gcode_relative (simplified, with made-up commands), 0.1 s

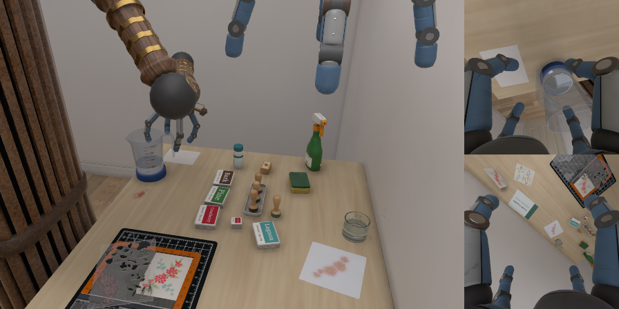R 673 -273 642, 0 0 -100, 0 100 0, 195, tips 0 -110 179, 109 0 179, 0 109 179, -109 0 179. L 188 401 136, -19 -9 -98, 55 -83 -3, 119, tips 0 70 179, 69 0 179, 0 -69 179, -83 0 179. Camera 653 -713 741, -18 85 -49, 98 20 0

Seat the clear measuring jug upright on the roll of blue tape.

T2 G91 G1 X-0.8 Y-0.8 Z4.3 A0.0 B0.0 C0.0 S119.5
T2 M100 (ring) 1.4 0.0 0.0
